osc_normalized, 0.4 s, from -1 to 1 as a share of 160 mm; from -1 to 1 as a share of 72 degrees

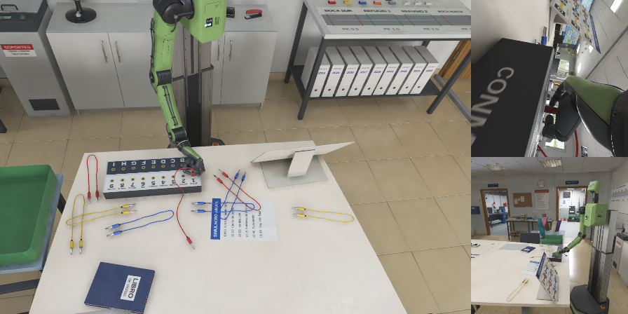R 451 -277 71, 71 -57 -41, 67 73 13, 10, tips 15 29 107, 18 63 108, 6 45 64, -10 43 57. Base. Camera 1281 -694 1358, -50 39 -77, 54 84 8

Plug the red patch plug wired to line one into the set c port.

[-0.160, 0.129, 0.193, 0.007, 0.003, 0.017, 0.72, 0.003, 0.014, -0.003, 0.000, 0.000, 0.000, 0.000, 0.001, 0.031, 0.000, -0.007, 0.036, 0.000, 0.000, 0.000]
